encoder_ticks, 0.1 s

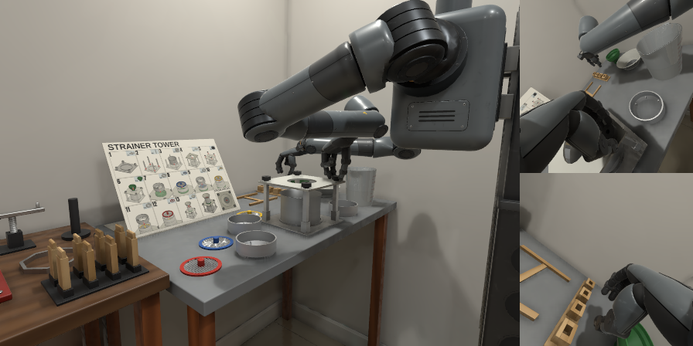R joints 22 44 -22 85 20 -47 37, 698 -375 106, 24 -4 -97, 96 -12 24, 38, tips 16 20 123, 26 74 125, 6 74 125, -13 40 66. L joints 65 24 -87 129 26 -92 89, 346 -131 159, 0 5 -100, -89 46 2, 25, tips 17 -26 123, 25 -69 125, 6 -66 124, -13 -40 67. Torso joints 673. Base. Camera -35 775 312, 60 -79 -15, -80 -61 0
2300,2551,1794,3019,2279,1509,2466,38,16,20,123,26,74,125,6,74,125,-13,40,66,2788,2320,1059,3517,2344,996,3059,25,17,-26,123,25,-69,125,6,-66,124,-13,-40,67,673,0,0,2048

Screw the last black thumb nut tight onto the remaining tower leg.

2300,2551,1794,3018,2279,1509,2466,37,16,19,123,26,74,125,6,74,125,-13,40,66,2798,2396,1060,3541,2374,1163,2888,24,17,-27,123,25,-65,124,6,-66,125,-13,-40,66,673,0,0,2048
